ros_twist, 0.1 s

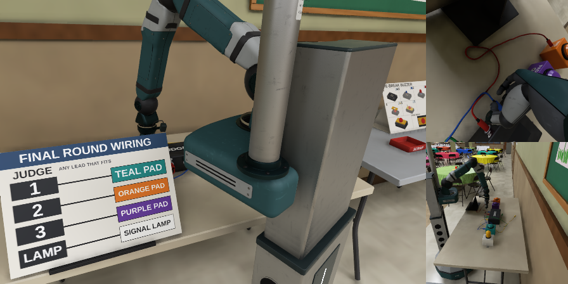R 473 42 83, -14 -57 -81, 27 77 -58, 11, tips 17 28 107, 17 66 108, 6 43 74. Base. Camera -287 526 583, 64 -65 -41, -70 -71 4

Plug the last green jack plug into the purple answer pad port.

twist: {linear: {x: 0.158, y: -0.019, z: 0.082}, angular: {x: 0.10, y: -0.22, z: -0.86}}
gripper: {position: 0.040}
thumb: {thumb_x: -0.006, thumb_y: -0.071, thumb_z: 0.077}
index: {index_x: -0.011, index_y: 0.107, index_z: 0.091}
middle: {middle_x: 0.000, middle_y: 0.000, middle_z: 0.000}
cmd_vel: {linear: {x: 0.000, y: 0.000}, angular: {z: 0.00}}
